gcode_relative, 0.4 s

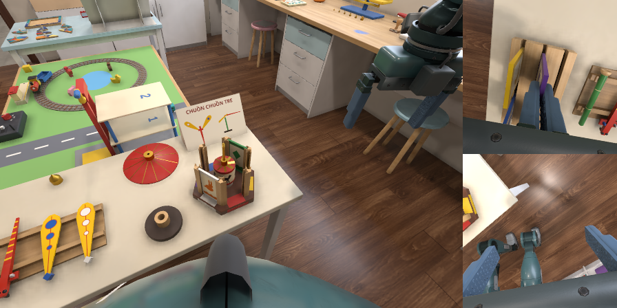R 419 -278 1013, 0 1 -100, 0 -100 -1, 110. L 245 654 846, -1 0 -100, 42 -91 -1, 4. Base. Camera 109 -1 1260, 68 -1 -73, -2 -100 0

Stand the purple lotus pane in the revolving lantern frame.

T2 G91 G1 X18.5 Y-44.2 Z57.9 A0.0 B0.4 C-3.5 S0.0
